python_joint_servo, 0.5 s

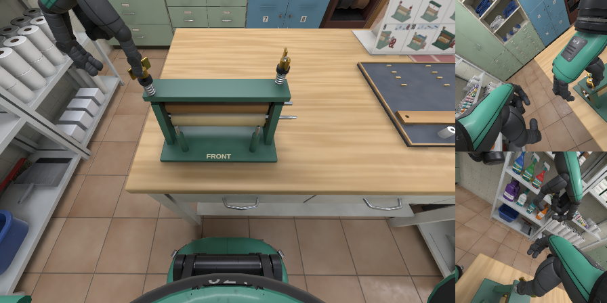R joints 124 9 -89 87 117 -57 -6, 432 185 217, -5 3 -100, 11 99 3, 56, tips 15 6 124, 24 77 125, 7 77 125, -9 40 66, -21 39 59. L joints 92 85 -36 127 90 -97 40, 420 307 279, 1 0 -100, -100 0 -1, 18, tips 17 -24 107, 17 -70 107, 6 -43 74, -10 -40 66, -21 -39 60. Torso joints 158. Base. Head 0 46. Camera 179 -1 380, 50 0 -86, 0 -100 0
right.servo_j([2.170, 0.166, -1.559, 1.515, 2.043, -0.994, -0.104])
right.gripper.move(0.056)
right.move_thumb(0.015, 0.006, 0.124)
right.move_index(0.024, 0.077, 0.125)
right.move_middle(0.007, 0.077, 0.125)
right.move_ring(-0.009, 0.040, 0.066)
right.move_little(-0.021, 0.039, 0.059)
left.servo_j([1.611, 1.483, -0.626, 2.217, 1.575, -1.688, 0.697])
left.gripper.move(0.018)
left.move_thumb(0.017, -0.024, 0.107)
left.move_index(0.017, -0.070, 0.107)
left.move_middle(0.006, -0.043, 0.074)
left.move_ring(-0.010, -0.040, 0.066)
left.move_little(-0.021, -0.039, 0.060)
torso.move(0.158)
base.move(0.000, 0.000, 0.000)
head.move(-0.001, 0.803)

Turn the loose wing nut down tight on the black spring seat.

right.servo_j([2.104, 0.124, -1.514, 1.342, 2.117, -1.107, -0.391])
right.gripper.move(0.041)
right.move_thumb(0.015, 0.022, 0.124)
right.move_index(0.024, 0.078, 0.125)
right.move_middle(0.007, 0.078, 0.125)
left.servo_j([1.618, 1.475, -0.622, 2.215, 1.575, -1.697, 0.699])
left.move_thumb(0.016, -0.023, 0.107)
left.move_middle(0.006, -0.043, 0.073)
left.move_ring(-0.010, -0.040, 0.065)
torso.move(0.157)
